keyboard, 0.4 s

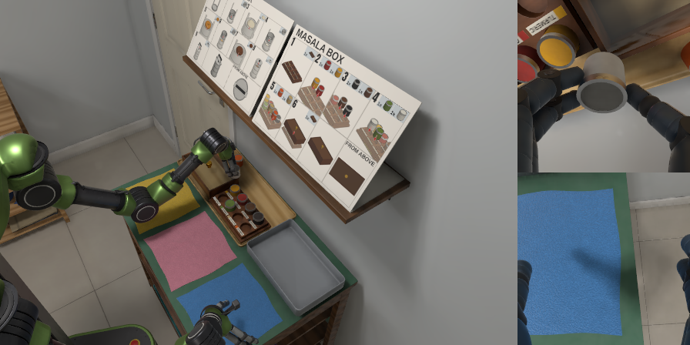R -65 1209 536, 48 82 31, 55 0 -84, 126, tips 0 -75 146, 12 74 147, -12 74 147. L -105 1226 1190, 28 96 0, -1 0 100, 34, tips 0 26 145, 12 -25 146, -12 -25 146. Base. Camera 1343, 0 72 69, 100 0 0

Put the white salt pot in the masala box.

L> a28 f2 s51 e14 x15
